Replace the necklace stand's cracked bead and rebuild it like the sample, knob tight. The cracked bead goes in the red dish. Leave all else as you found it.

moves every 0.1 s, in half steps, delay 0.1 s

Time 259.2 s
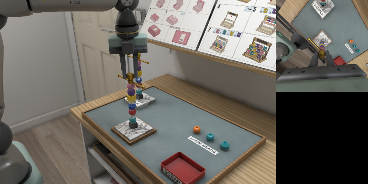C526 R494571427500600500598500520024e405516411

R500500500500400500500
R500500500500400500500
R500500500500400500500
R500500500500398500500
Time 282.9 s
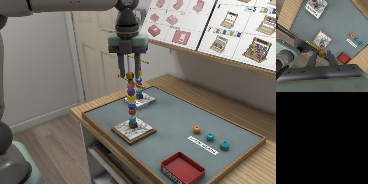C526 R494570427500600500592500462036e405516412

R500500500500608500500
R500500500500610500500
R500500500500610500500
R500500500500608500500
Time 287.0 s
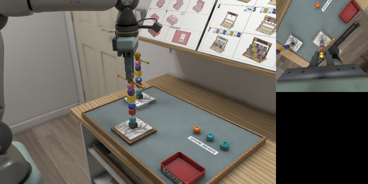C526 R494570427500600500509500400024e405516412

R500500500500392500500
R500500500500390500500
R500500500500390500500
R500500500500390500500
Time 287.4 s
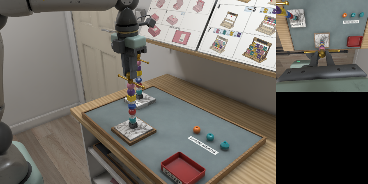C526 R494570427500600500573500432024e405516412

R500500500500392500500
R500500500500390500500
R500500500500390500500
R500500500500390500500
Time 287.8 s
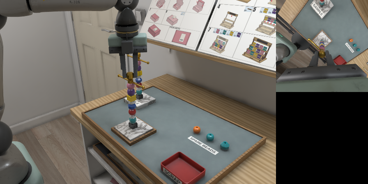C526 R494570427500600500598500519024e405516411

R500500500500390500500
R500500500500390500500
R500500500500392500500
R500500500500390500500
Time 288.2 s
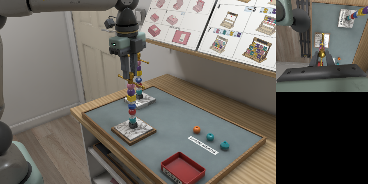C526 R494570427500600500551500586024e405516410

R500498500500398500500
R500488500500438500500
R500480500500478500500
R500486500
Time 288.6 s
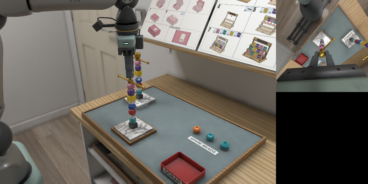C526 R494568427500600500505500600024e406516410

hold
hold
R495482504500504500500
R486468510500510500500
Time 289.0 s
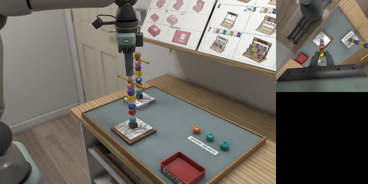C526 R494566428500600500506500600024e405516410

R471478521500522500500
R458496534500532500500
R452508540500534500500
R452514540500536500500
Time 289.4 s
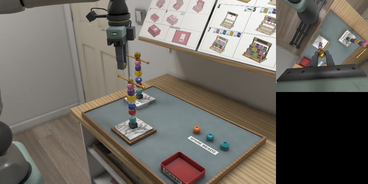C526 R486564434500600500526500596024e399514409

R455518537500538500500
R458524534500538500500
R461530531501536502500
R465536529501536502500
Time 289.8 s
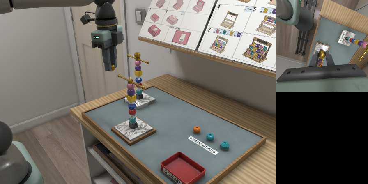C526 R476570442500600500553500585024e392514408

R470542526500538500500
R473548523500538500500
R475554520500538500500
R476556518500536500500
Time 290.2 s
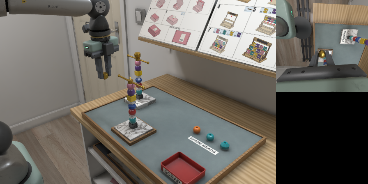C526 R470580447500600500575500566024e389513407

R478558517500536500500
R480560517500538500500
R480560517500538500500
R481558514500536500500
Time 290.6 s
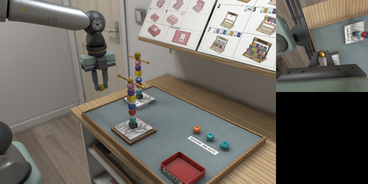C526 R465594451500600500591500542024e389513408

R485560513500536500500
R488562510500538500500
R492562507500538500500
R493562504502536499500
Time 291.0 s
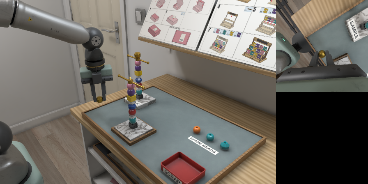C526 R462607453500600499599500514024e391514409

R497558503502534499500
R498550501500528500500
R500540500500516500500
R500530500500506500500
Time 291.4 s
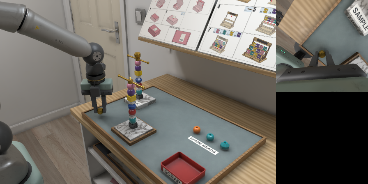C526 R462619453500600500600500494024e396514412

R500516500
hold
hold
R500500500500500500512
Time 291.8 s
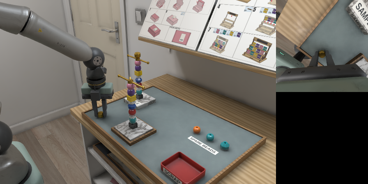C526 R462621453500600500600500493024e397514412

hold
hold
hold
R500486500
R500460500
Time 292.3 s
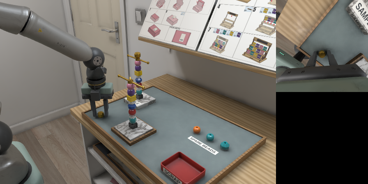C526 R462621453500600500600500493036e396514412

R503434497500496500500
R510416493500486500500
R515406487500480500500
R518402484500476500500
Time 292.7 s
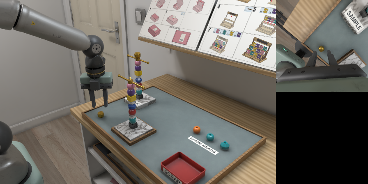C526 R463605452500600500600500500036e390513408

R522404483500472500500
R522404483500472500500
R525406480498470501500
R534412473498470501500
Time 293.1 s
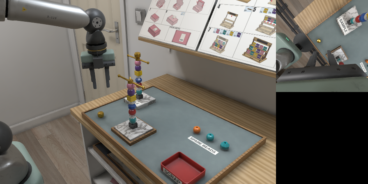C526 R467586449500600500598500518036e388513407

R546426465500468500500
R559442453500466500500
R568462444500468500500
R576482439500470500500
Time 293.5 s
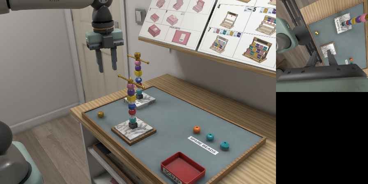C526 R479568439500600500589500545036e395514409

R572494442500472500500
R561500452500478500500
R539502469499486498500
R517502487
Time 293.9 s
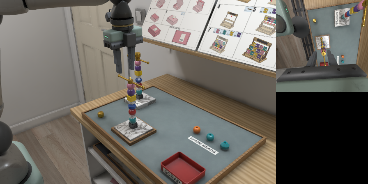C526 R493566428500600500579500561036e405516410

hold
R500500500
hold
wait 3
R500520500
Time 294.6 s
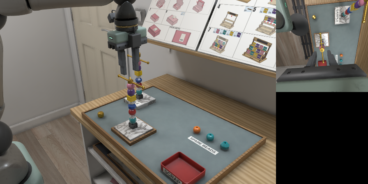C526 R494566427500600500579500562036e405516410

R500540500
R500540500
R500530500
R500516500
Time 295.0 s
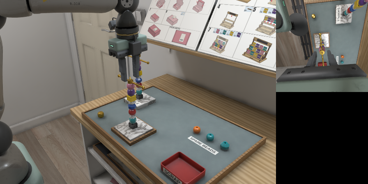C526 R494574427500600500579500562036e405516410

hold
hold
R500500500500500500464
hold
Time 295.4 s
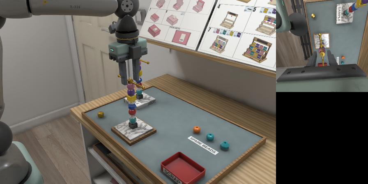C526 R494575427500600500579500562022e405516410

hold
hold
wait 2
R500472500
R499446502
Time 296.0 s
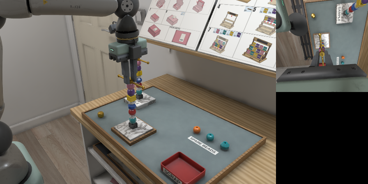C526 R494573427500600500579500562017e405516410

R491448517500506500500
R483468539500512500500
R469496564500522500500
R460524581501530502500
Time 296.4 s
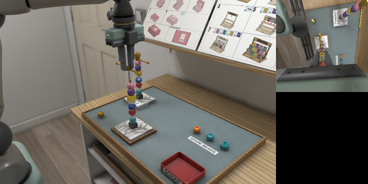C526 R490566435501600500584499554017e403515411

R460548581501534502500
R465566571500534500500
R472582559500534500500
R477592547500532500500
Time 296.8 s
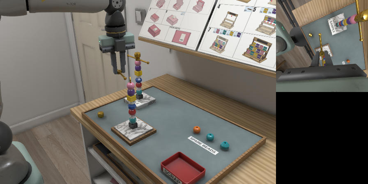C526 R483577450500600500594500533017e401515412

R482598537500532500500
R483600534502532499500
R488602529502532499500
R489600520500530500500
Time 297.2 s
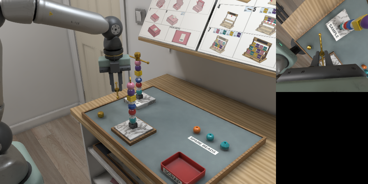C526 R479602459500600500600500506017e404516416

R495594510500528500500
R497582505500524500500
R499558502500514500500
R500536500
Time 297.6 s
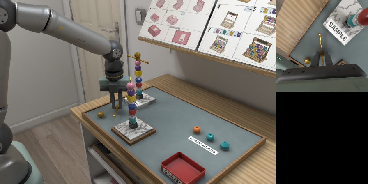C526 R478620461500600500599500489017e409518420

R499518498
hold
hold
R500500500500500500517
hold
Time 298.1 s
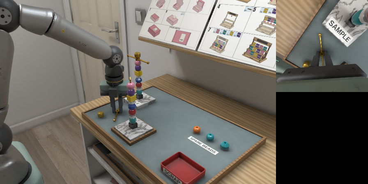C526 R478622460500600500599500488017e410518421

hold
hold
R502484499
R502454499502502499500
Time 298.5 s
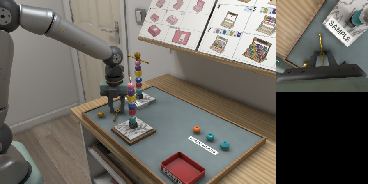C526 R478622460500600500599500488034e410518420

R498434488505508496508
R498432471512516492500
R498438459520522490500
R497444451522526489500
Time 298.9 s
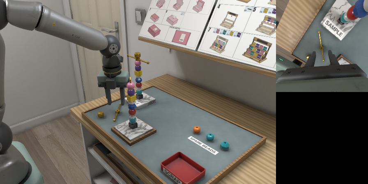C526 R478608456505600507598497480042e399515412

R497448451521526487500
R497448451523528487500
R499448450524528489500
R503448449523528487500
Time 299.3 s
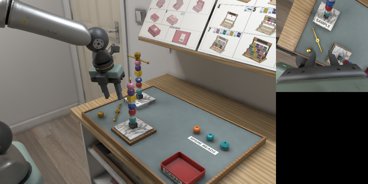C526 R477596445517596522591493459042e384513403

R508450451521526487500
R510448451521526487500
R519450452523528487500
R523450453523528487500
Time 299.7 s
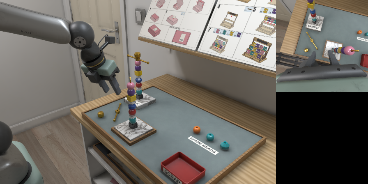C526 R479585434532589533580494440042e372514398

R531452457522526489500e480504483
R538456459521526487500
R544474474518522490500
R548502500511514495500
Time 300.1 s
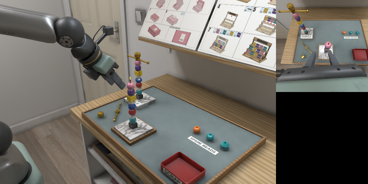C526 R487575425547579539565498424042e370515396

R545520518503506497500
R534522521501502498500
R519514515
R508506506
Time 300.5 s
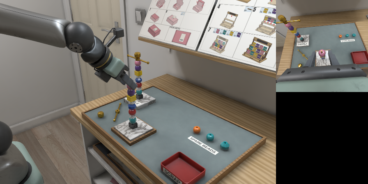C526 R495578428550577540562500421042e378514398

hold
hold
R501500502500500500460
R500500500500500500460
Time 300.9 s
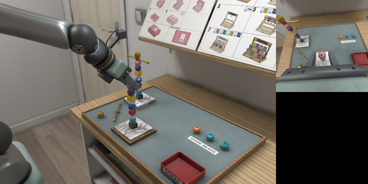C526 R496579428551577540562500421035e378514398

R500500500500500500466
hold
hold
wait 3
R500480500
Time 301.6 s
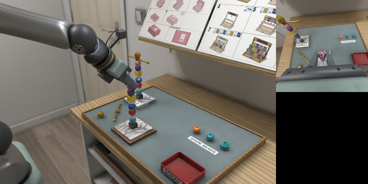C526 R496579428551577540562500421026e378514398

R500460500
R500444500
R501436498
R509442487
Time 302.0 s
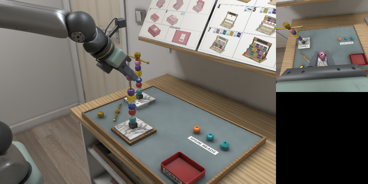C526 R496567428551577540562500421026e376514398

R522460475
R544500459
R561536452
R565566466
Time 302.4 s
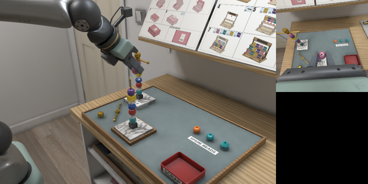C526 R505566420550577540562500421026e385513401

R560580486
R554590500
R552594507
R549592510
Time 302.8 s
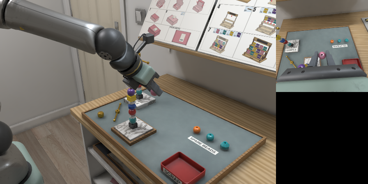C526 R516583419550577540562500421026e397514405

R547594511
R538596509
R530598508
R516590504
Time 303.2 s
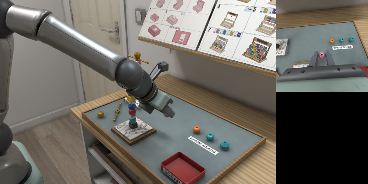C526 R526607422550577540562500421026e417519411

R507578502
R502556501
R500536500
R498516501
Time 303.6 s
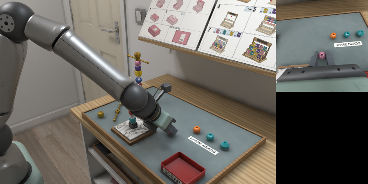C526 R527620422551577540562500421026e425523412

R499504498
hold
hold
R500502500500500500516
hold
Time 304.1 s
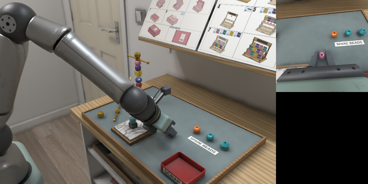C526 R527621422551576540562500421027e425523411

hold
R500498500
R498484499
R494458495
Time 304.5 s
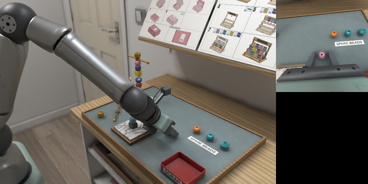C526 R527620422551576540562500421042e424522411

R478438490
R457428482
R439426477
R427432474
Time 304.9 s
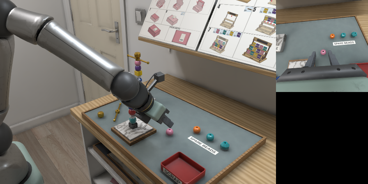C526 R518604418551576540562500421042e409517408

R423438475
R421438480
R423436494
R426434510
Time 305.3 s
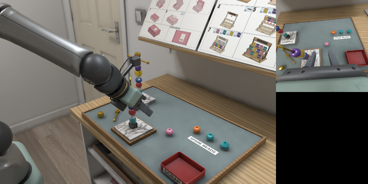C526 R501590414551576540562500421042e387513401

R436440530
R451452544
R478476551
R510506545
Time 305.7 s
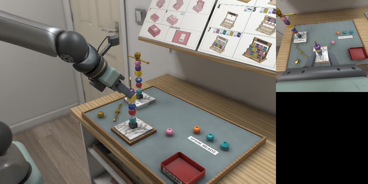C526 R490580422551576540562500421042e372514398

R528524535
R529522527
R518512518
hold
